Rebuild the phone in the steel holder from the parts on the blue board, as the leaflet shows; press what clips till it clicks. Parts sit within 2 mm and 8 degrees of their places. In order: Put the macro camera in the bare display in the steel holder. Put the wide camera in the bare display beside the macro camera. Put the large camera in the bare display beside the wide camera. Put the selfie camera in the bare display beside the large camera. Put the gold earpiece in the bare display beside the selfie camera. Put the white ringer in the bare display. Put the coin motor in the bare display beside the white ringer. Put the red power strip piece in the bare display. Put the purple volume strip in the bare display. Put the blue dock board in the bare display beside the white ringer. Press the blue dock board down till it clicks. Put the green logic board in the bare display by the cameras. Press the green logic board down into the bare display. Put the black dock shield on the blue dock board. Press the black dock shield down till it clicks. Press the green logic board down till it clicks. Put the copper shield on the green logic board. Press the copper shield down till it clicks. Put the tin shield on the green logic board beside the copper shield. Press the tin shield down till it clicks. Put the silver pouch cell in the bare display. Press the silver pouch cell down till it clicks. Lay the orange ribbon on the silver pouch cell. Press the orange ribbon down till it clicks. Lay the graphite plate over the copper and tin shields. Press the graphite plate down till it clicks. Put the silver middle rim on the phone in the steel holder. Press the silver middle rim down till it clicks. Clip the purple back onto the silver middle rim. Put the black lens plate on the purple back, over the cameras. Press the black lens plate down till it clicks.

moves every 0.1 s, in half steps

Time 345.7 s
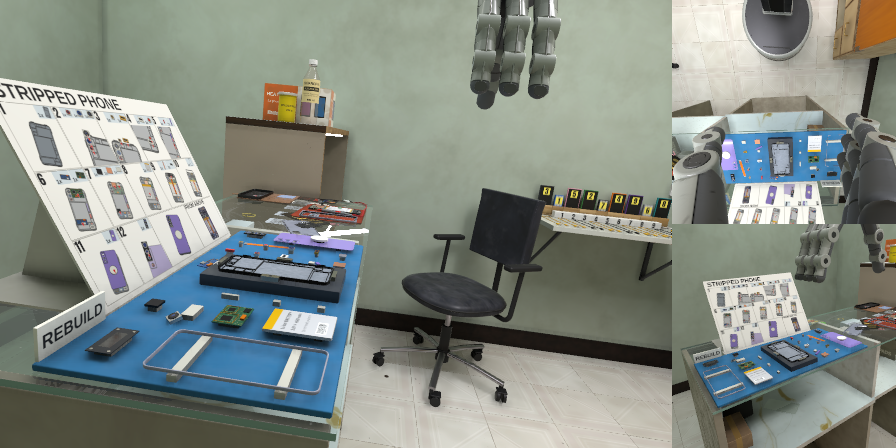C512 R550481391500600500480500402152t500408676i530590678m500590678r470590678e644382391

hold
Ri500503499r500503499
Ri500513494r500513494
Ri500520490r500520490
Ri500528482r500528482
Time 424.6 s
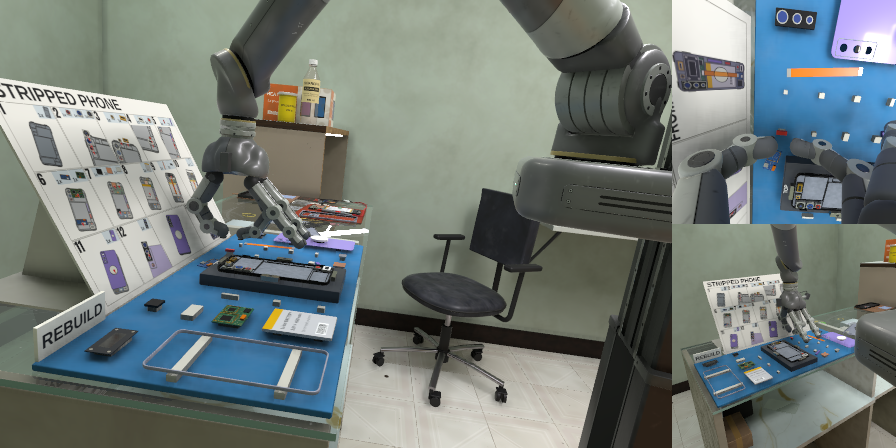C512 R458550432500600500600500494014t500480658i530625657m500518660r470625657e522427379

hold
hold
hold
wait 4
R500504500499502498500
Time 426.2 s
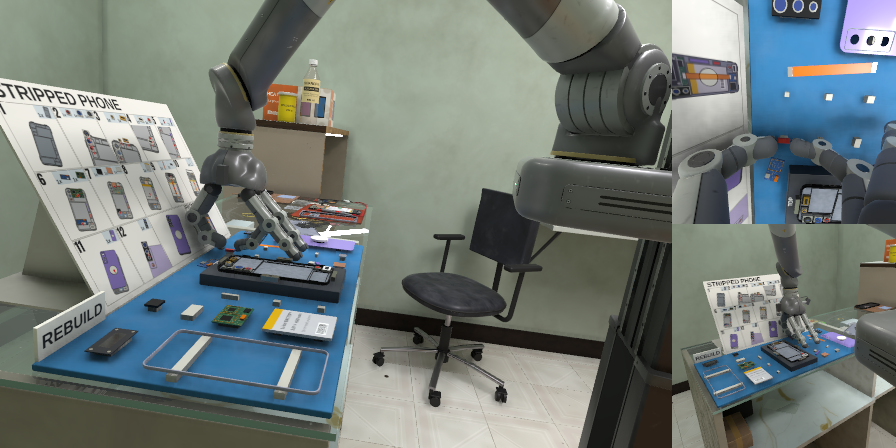C512 R457556432500600499600500490014t500480658i530625657m500518660r470625657e520431380

Rt500505500m500496500
Rm500495500
Rt500505500m500495500
Rt500504500m500495500
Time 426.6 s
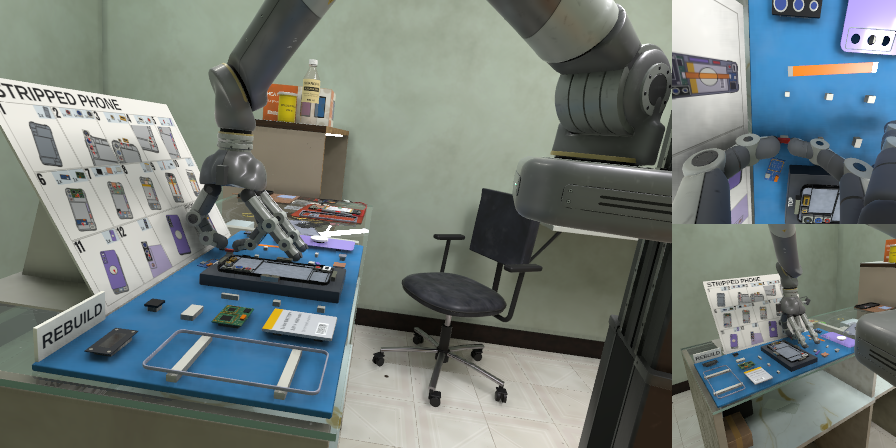C512 R457556432500600499600500490008t500483659i530625657m500515661r470625657e520431380

Rt500500499i500499501m500499499r500499501
Ri500498502r500498501
Ri500497502r500498502
Ri500498501
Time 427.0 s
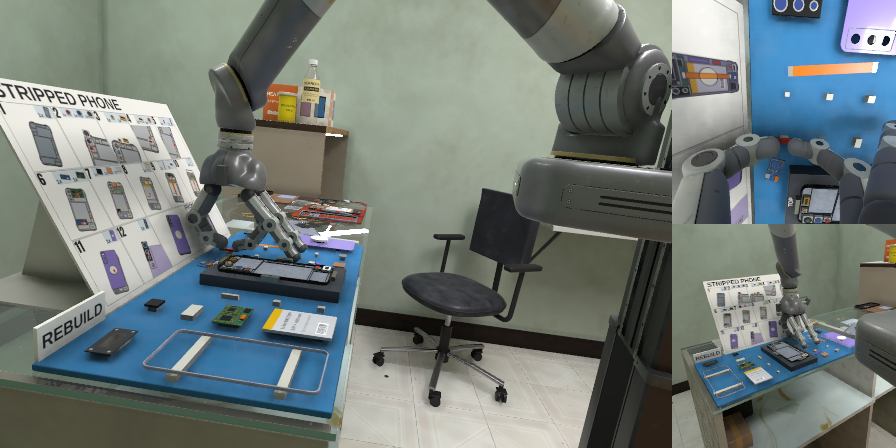C512 R457556432500600499600500490009t500483658i530623659m500515660r470623659e520431380

Rm500499499r500498502
Ri500499501r500499501
R501494502
R503488500
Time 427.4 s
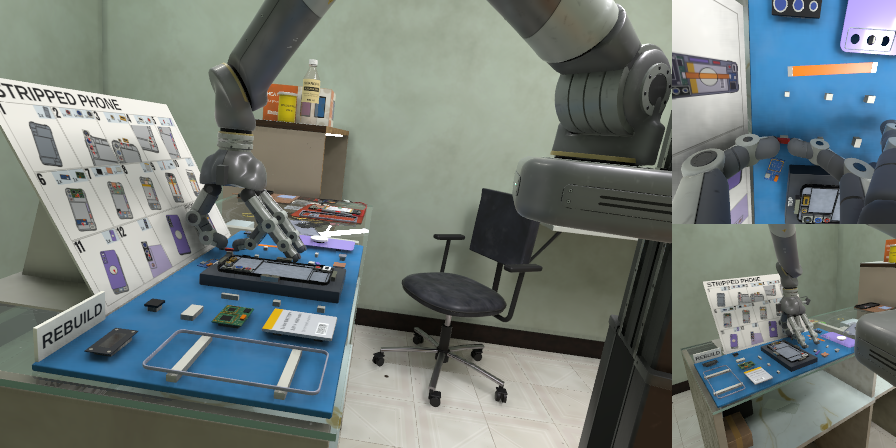C512 R457556432500600499600500490009t500483658i530622659m500515660r470622659e520430380

R509480495
R517476489
R533476477
R553480466e539466465
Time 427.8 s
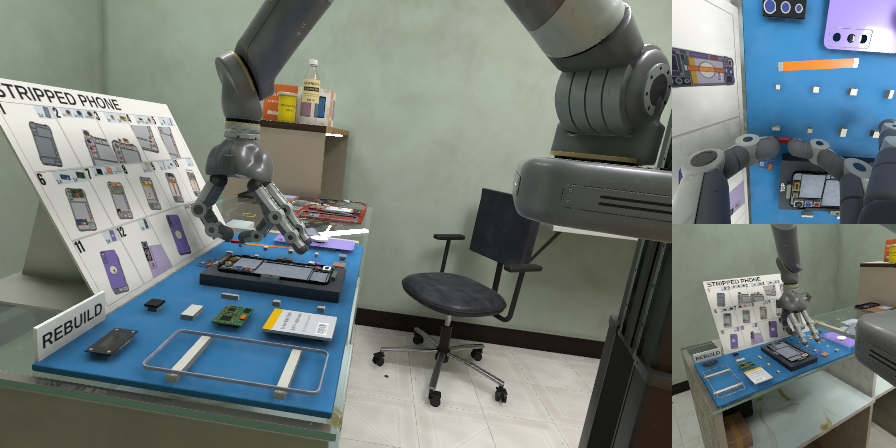C512 R462551430500600499600500491009t500483658i530620661m500515660r470622659e524425377

R568486456
R575494453
R574498454
R569500455500502497500
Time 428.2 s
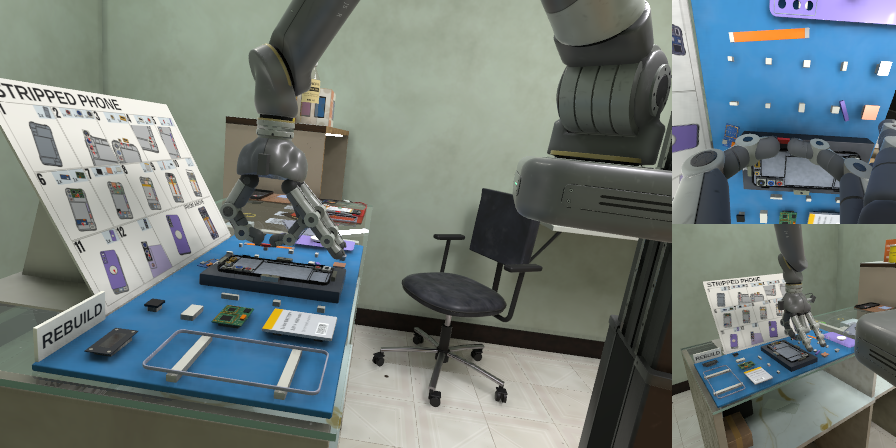C512 R477549420499600499600501490009t500483658i530620661m500515660r470622659e535417370

R562500462
R550500469
R536502478
R524504485
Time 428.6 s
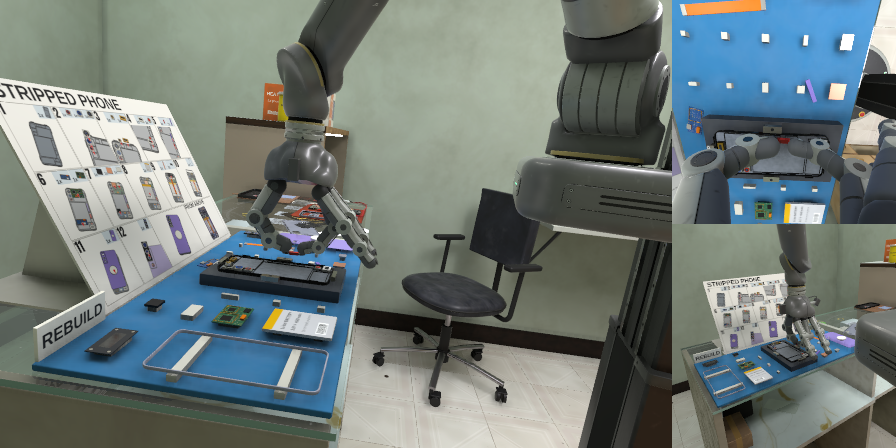C512 R489549413500600500599500490009t500483658i530620661m500515660r470623659e543412365

R514506491
R506504495
hold
hold
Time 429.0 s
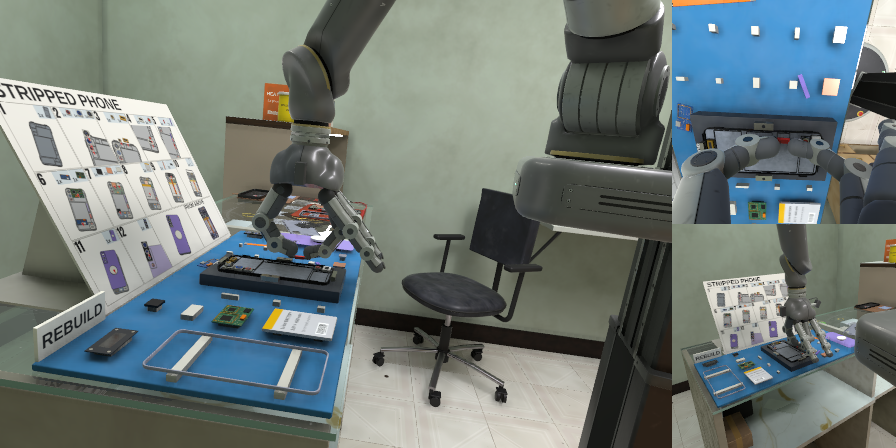C512 R490550411500600500599500490009t500483658i530620661m500515660r470623659e544412365

hold
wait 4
R500504500
R500508500
R501510502501498502500
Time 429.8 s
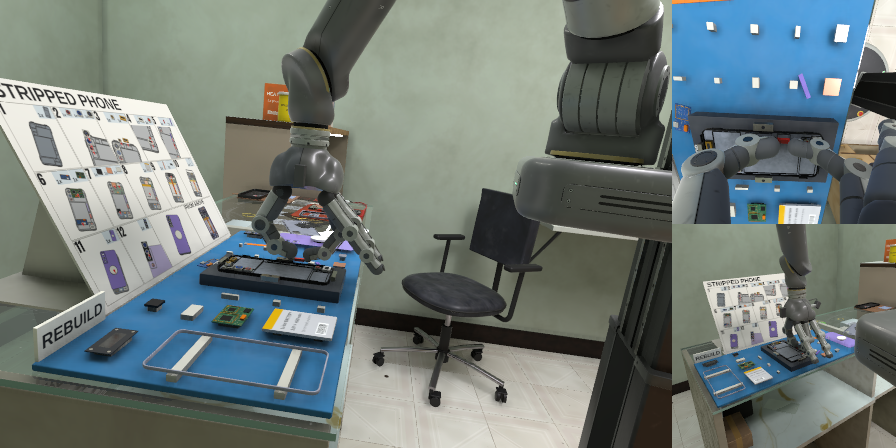C512 R490551411500600500599500490009t500483658i530620661m500515660r470623659e543412365

R501510502
R500508500
R500506500
hold
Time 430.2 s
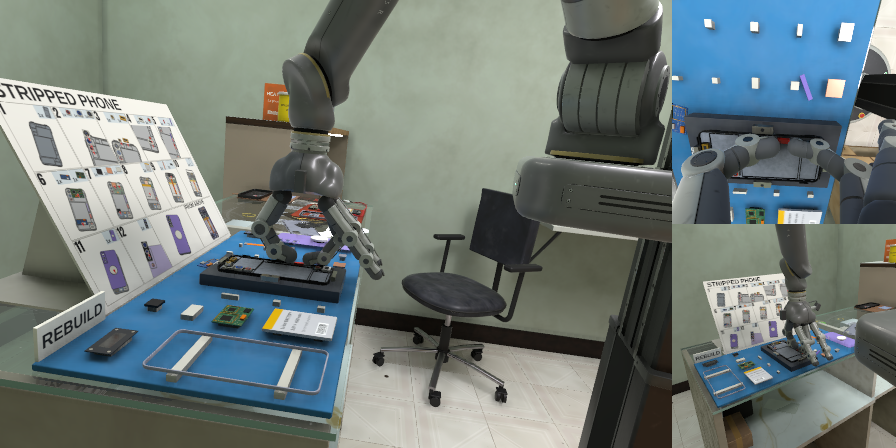C512 R490553411500600500600500491009t500483658i530620661m500515660r470623659e542413364

Rt500499500m500501500
Rt500497500m500503500
hold
Rt500498500i500502498r500501499
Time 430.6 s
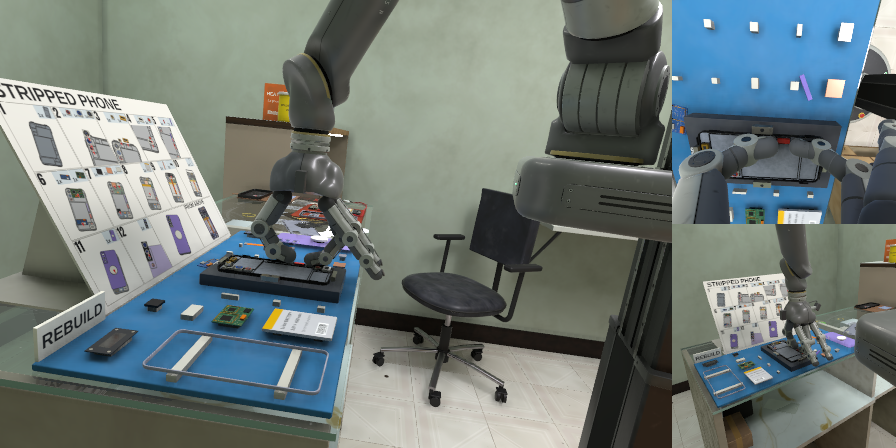C512 R490553411500600500600500490013t500480658i530620661m500517660r470623659e542413364

Ri500503497
Ri500503497r500502498
Ri500503498
Rr500503497
hold
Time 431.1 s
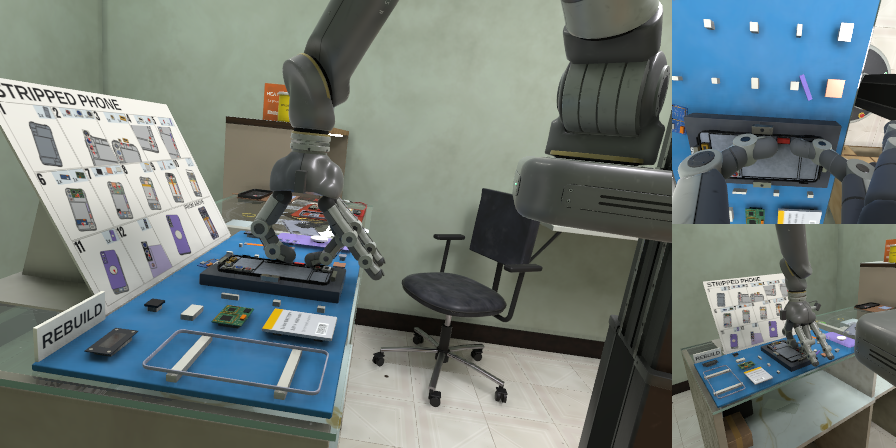C512 R490553411500600500600500490014t500480658i530625657m500517660r470622659e542413364

R500498500r500504497
R498494501r500504496
R500488503r500503497
R496480508503504503500r500501499
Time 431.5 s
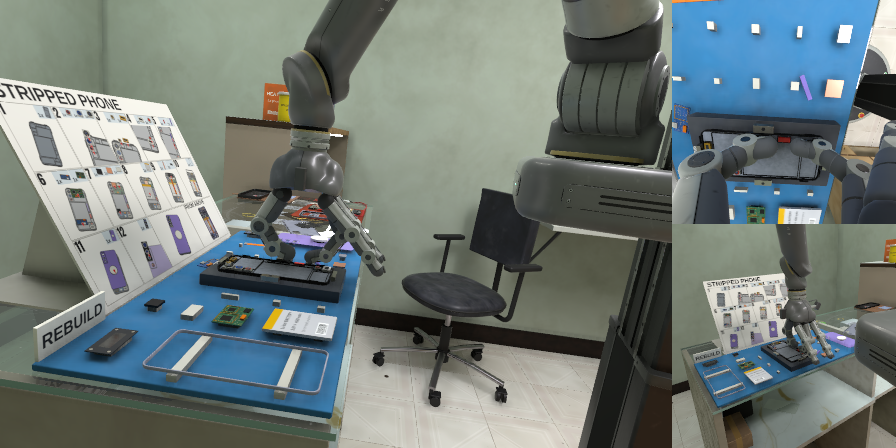C512 R490551411500600500600500491014t500480658i530625657m500517660r470625657e543413365

R490474519506508508500
R479472541515514511500
R469474560520522515500
R461482569523524515500
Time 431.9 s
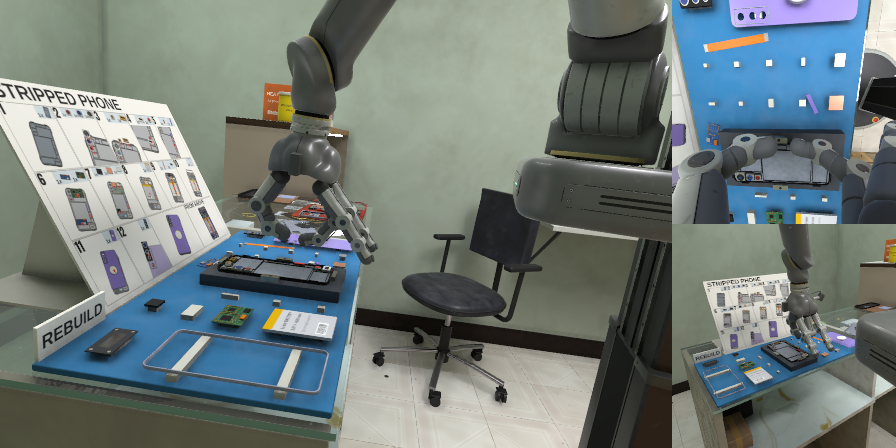C512 R486545420492599510597510480014t500480658i530625657m500517660r470625657e546413362

R459490573523524515500
R461496566522520513500
R466500557516516510500
R476504543511510507500
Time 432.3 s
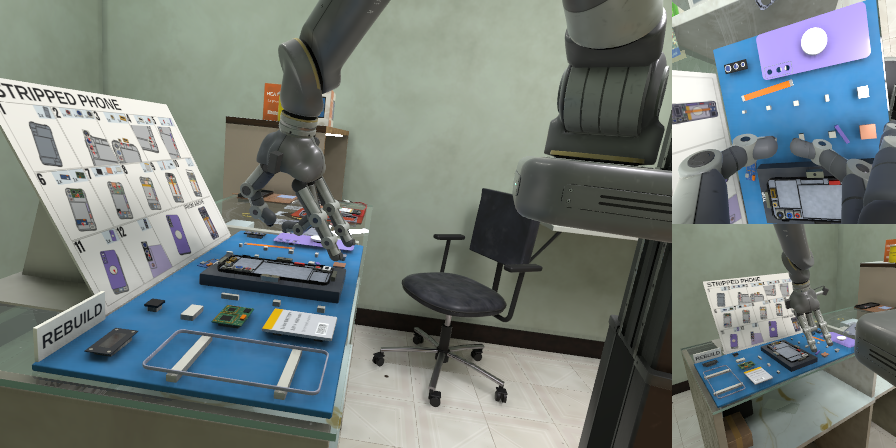C512 R477544435486596526592522467014t500480658i530625657m500517660r470625657e541421357

R483510530505506503500
R491510518
R496506508
R500502503
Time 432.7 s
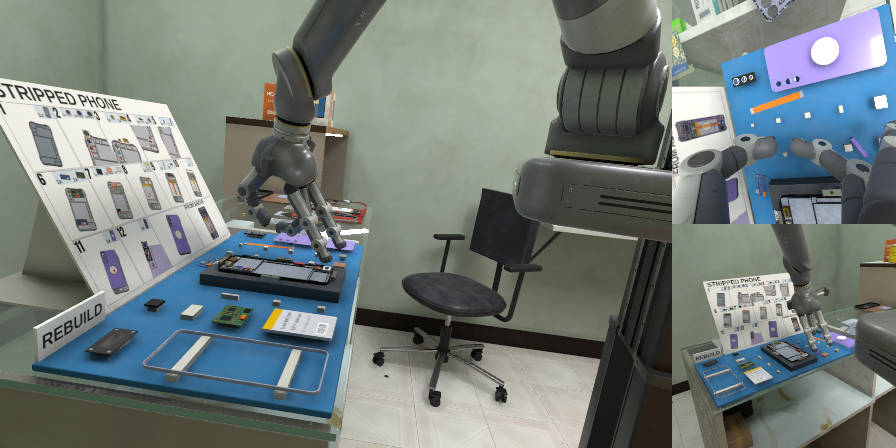C512 R475546439486595529591524465014t500480658i530625657m500517660r470625657e537424358

hold
R500500500
hold
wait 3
R500504500502500499500
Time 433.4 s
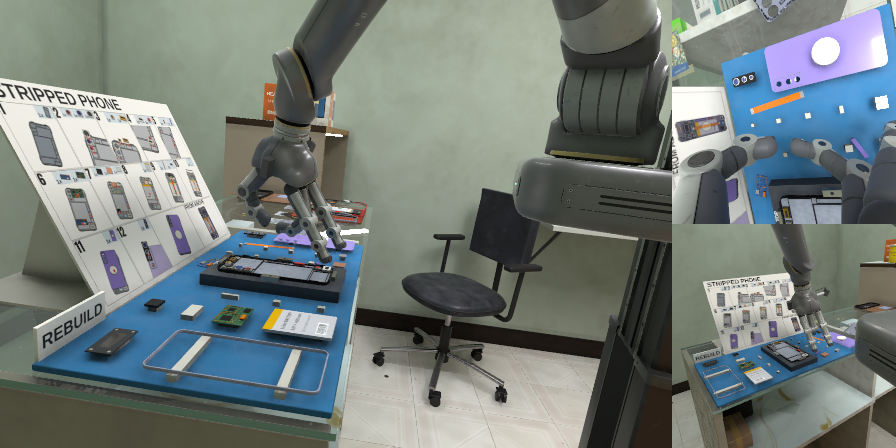C512 R475546440485595529591524465014t500480658i530625657m500517660r470625657e537424358

R500510500
R500512500
R500514500
R500514500
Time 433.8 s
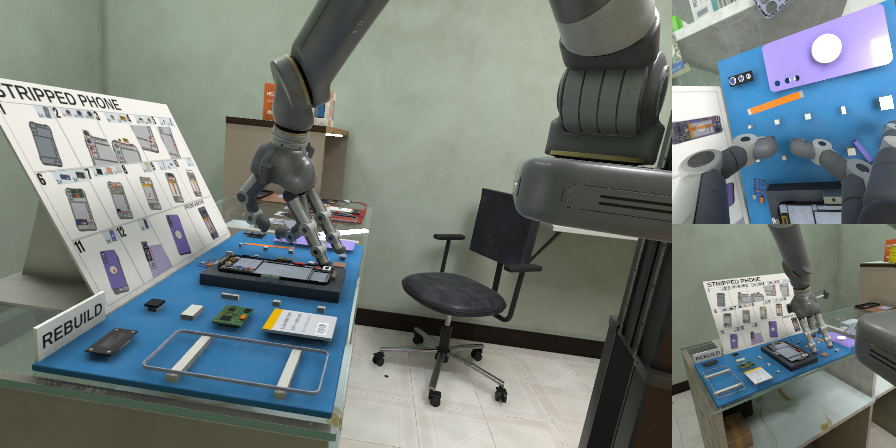C512 R475549440486595529591524466014t500480658i530625657m500517660r470625657e536426357

R502510499
R502506499
R501504502
R500502503
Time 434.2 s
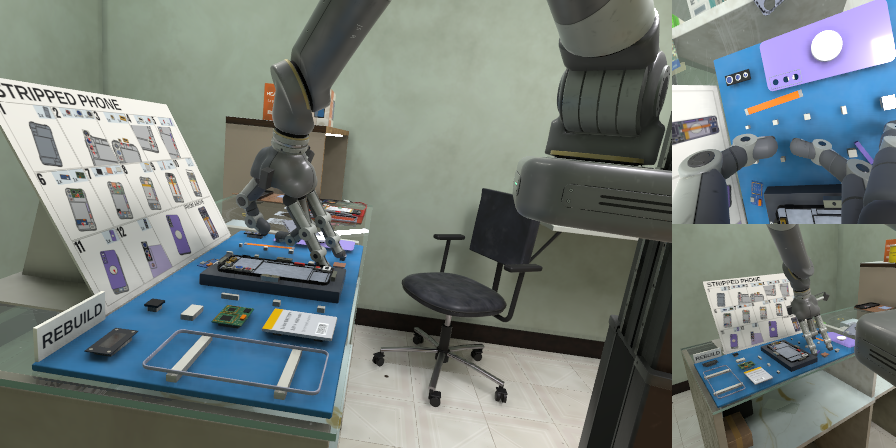C512 R475550439486595529591524466014t500480658i530625657m500517660r470625657e536427357

R497500505
R496500511
R496500517
R494500518r500499501
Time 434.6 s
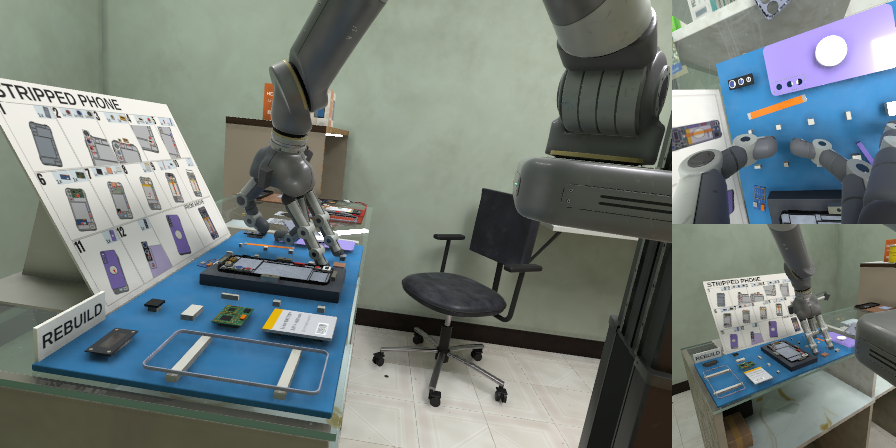C512 R474550442486595529591524465014t500480658i530625657m500517660r470625656e534427359

R494500518501498502500
R494500518
R494498518
R495500512r500498502
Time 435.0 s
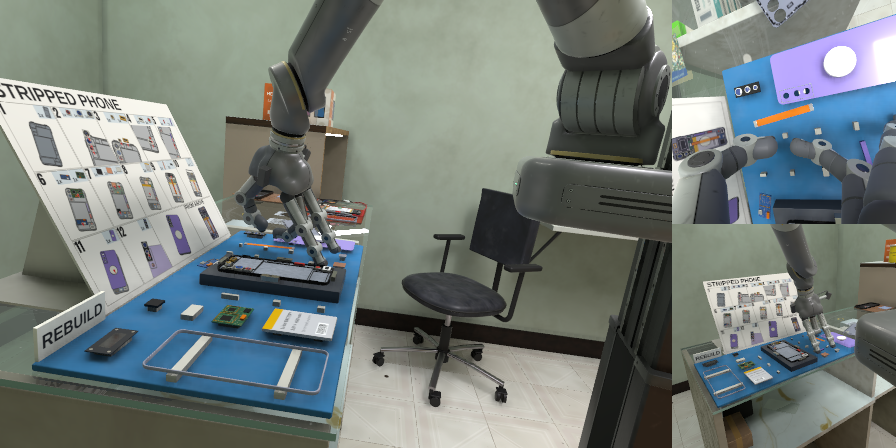C512 R472550446486594529591524466014t500480658i530625657m500517660r470625656e532427362

R497500505
R498496501
R500490500r500499500
R502486499r500500499
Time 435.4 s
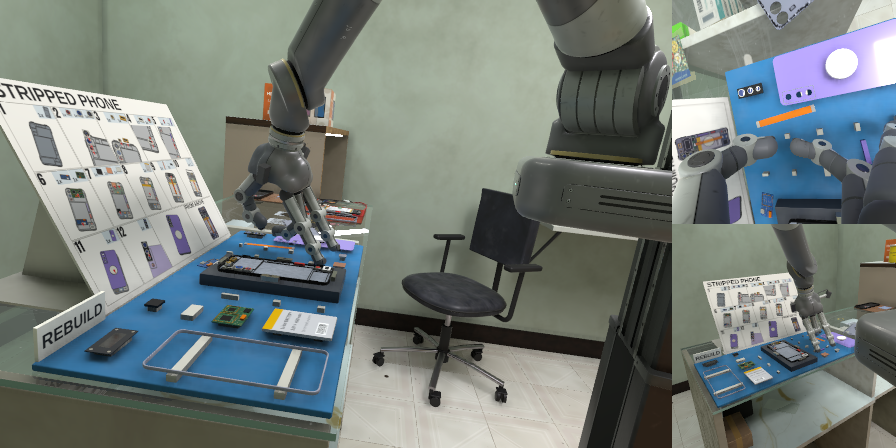C512 R472549446485594530591525466014t500480658i530625657m500517660r470625657e532427362

R502484499r500500499
Rr500501500
R500496500
hold
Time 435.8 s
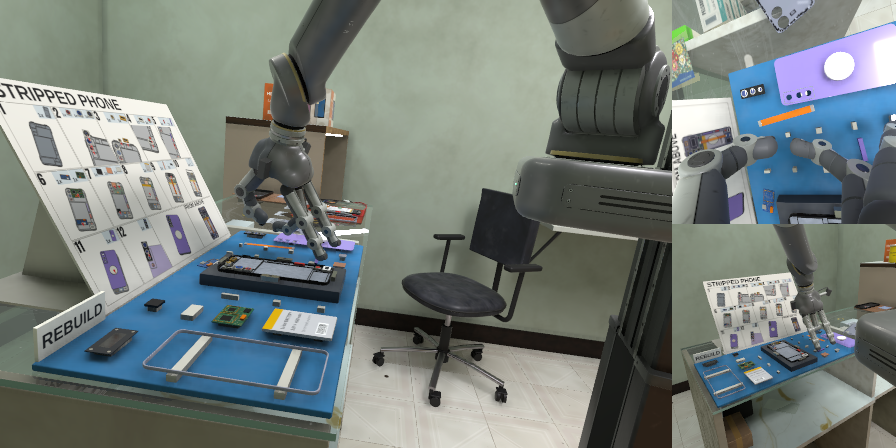C512 R472547446485594530591525466014t500480658i530625657m500517660r470625656e533426362

hold
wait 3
R505500496499498498500t500501500m500499500
R513500494495492497500i500499501r500498502
R529500488485482492500t500503500i500500499m500497500r500499500
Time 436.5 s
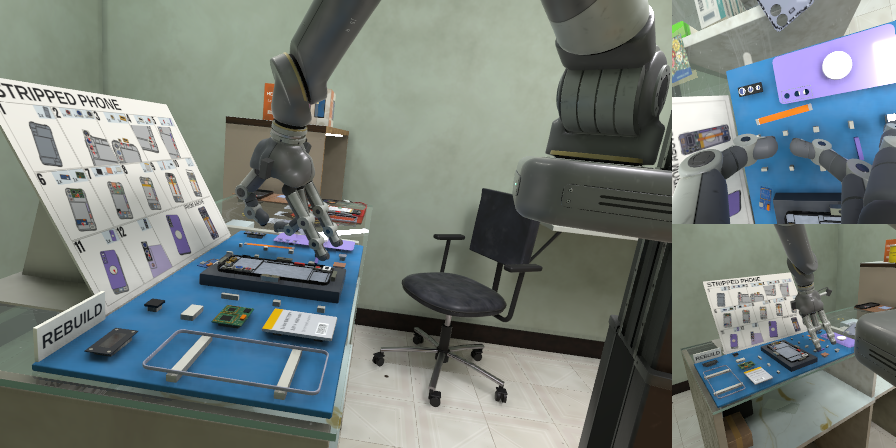C512 R474547445486595528592523469013t500480658i530624657m500517660r470625657e534424363

R546498480478474487500t500501500i500499500m500499500r500499501
R559498474476472484500i500499501
R565502469476470484500i500503497m500499500r500503497
R564510470479474484500i500504497r500502498
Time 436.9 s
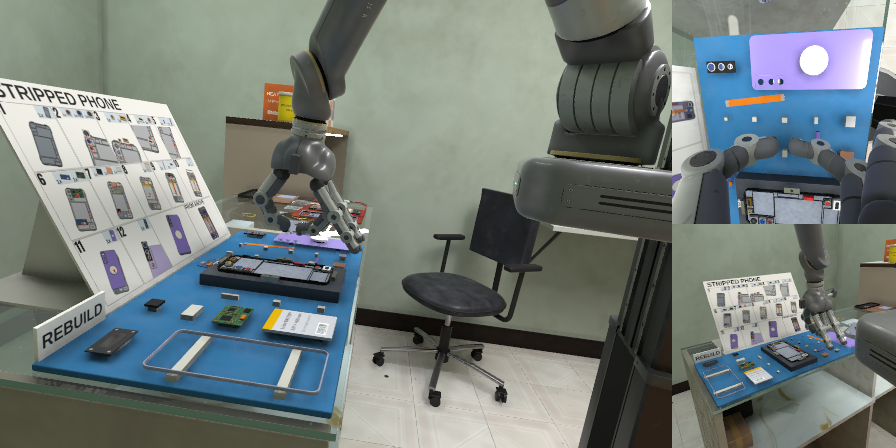C512 R486547439493599509599509487011t500482658i530621660m500516660r470623659e536412375

R555518475483482486500t500503500i500504496m500497500r500502498
R540522480490488491500t500501500i500502498m500499500r500502498
R530520486495494494500r500502498
R516512492i500501499m500499500r500503497
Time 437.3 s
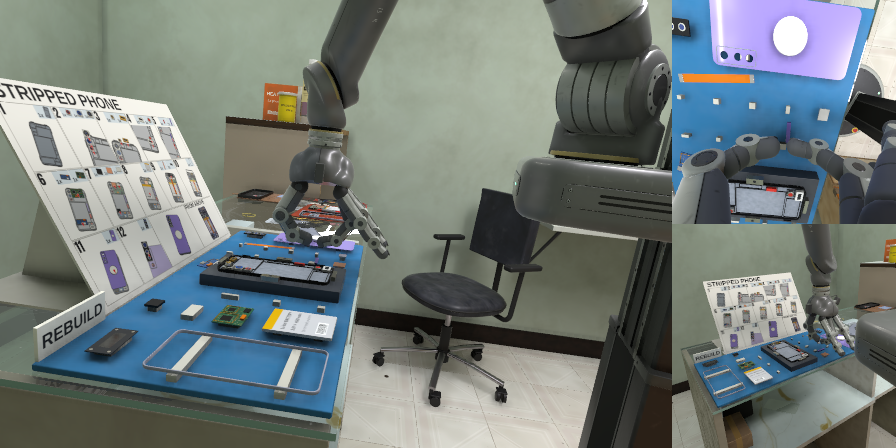C512 R496551434500600500600500496008t500483658i530624658m500514660r470621660e536410380

R507506496499500498500i500499501r500502498
Ri500501500r500503497
Rt500501500i500499501
Ri500498502r500503498
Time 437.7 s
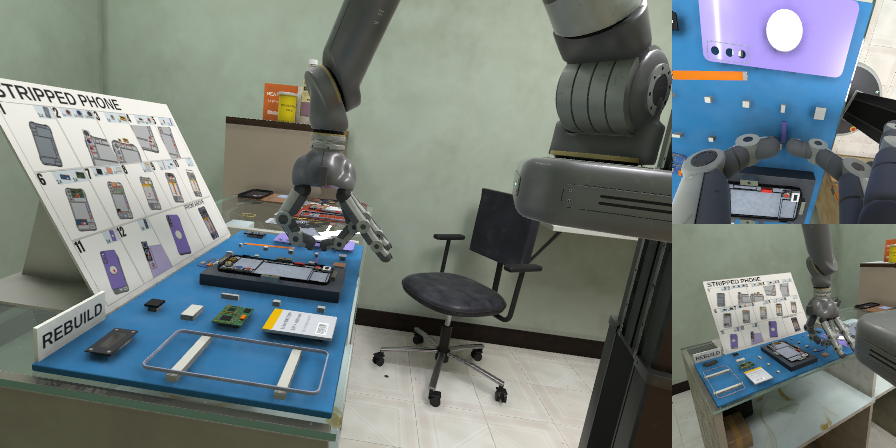C512 R497552434500600500600500496007t500483658i530624657m500513660r470620661e536410380

Ri500500499m500499500r500504496
Ri500501499r500503497
Rt500502500i500504497m500500501r500503497
Ri500503497m500501500
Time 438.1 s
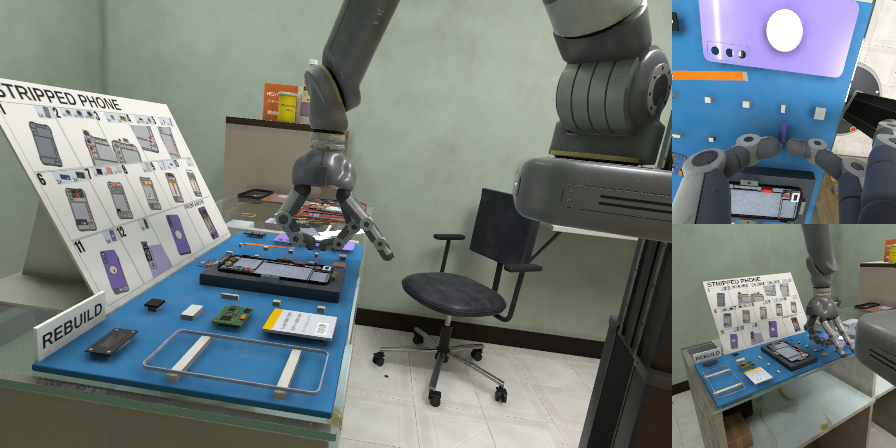C512 R497552434500600500600500496005t500484658i530621660m500512660r470623658e536410380

Ri500504497
hold
hold
R501506502
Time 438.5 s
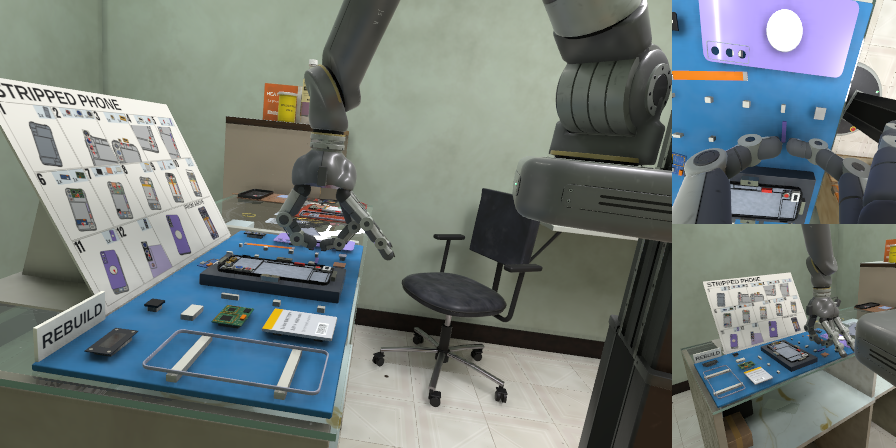C512 R497552434500600500600500496005t500485658i530624657m500513660r470624657e535410380

R501512502
R501516502
R501518502
R501516502
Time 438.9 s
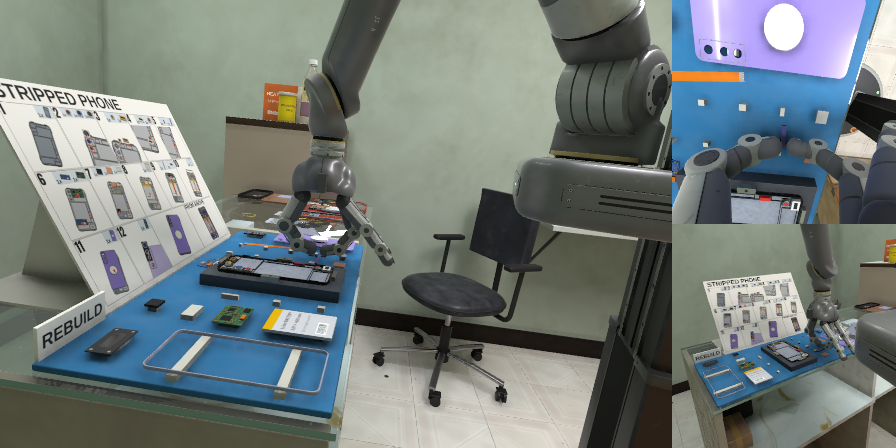C512 R497556434500600500600500496005t500485658i530624658m500513660r470624657e533412381

R500512500m500499500
R500508500
R500506500
hold
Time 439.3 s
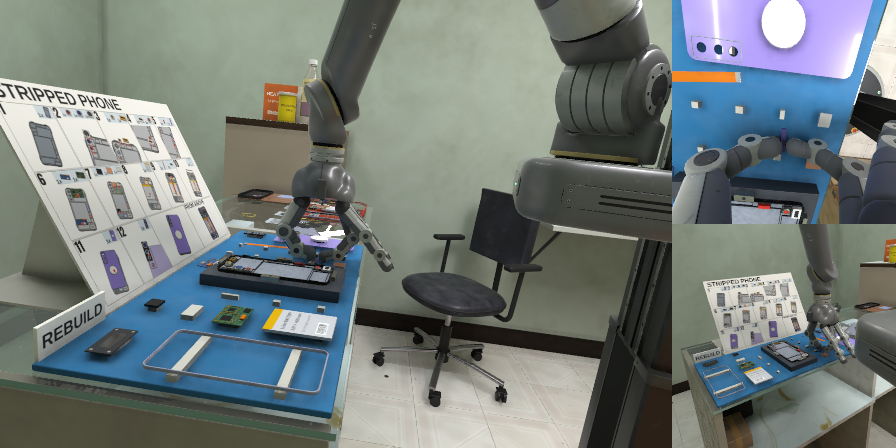C512 R497558434500600500600500496004t500485658i530624658m500513660r470624657e532413381

hold
Rt500504500m500496500
Rt500505500m500495500
Rm500495500
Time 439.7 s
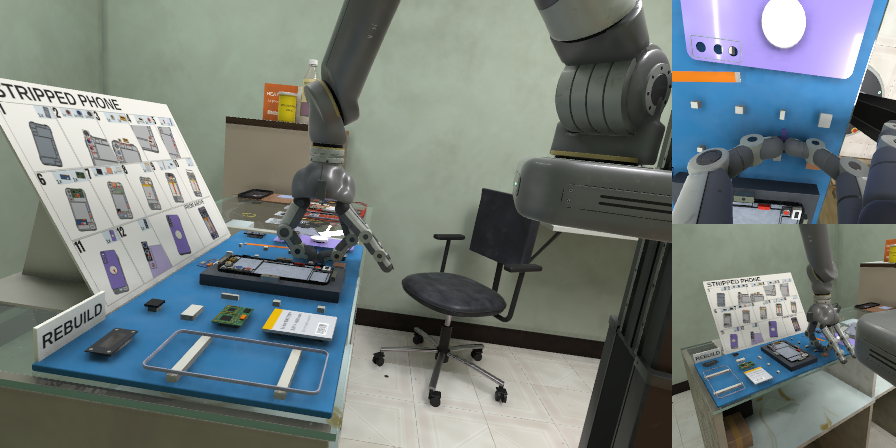C512 R497558434500600500600500496000t500488658i530624658m500510661r470624657e532413381

Rt500500499m500499499
Ri500499500r500498502
hold
Ri500499500r500497503
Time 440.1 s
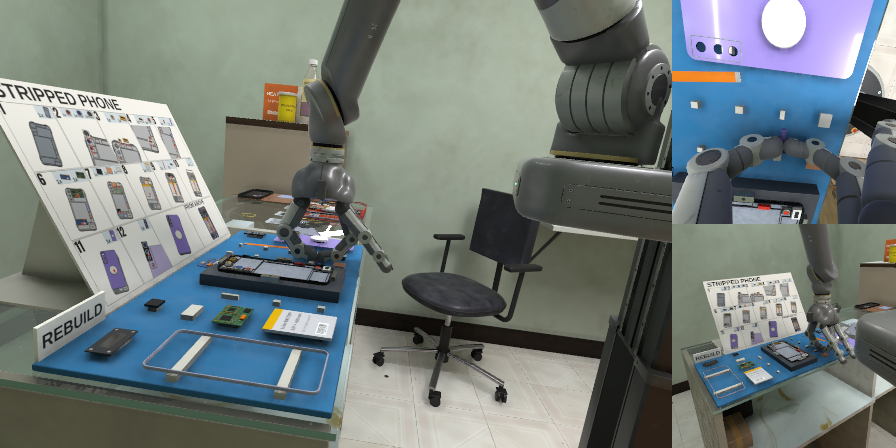C512 R497558434500600500600500496000t500487658i530619662m500510660r470623658e532413381

Ri500502498m500499500
Rt500501500r500498502
R500498500r500499501
R500494500r500501499
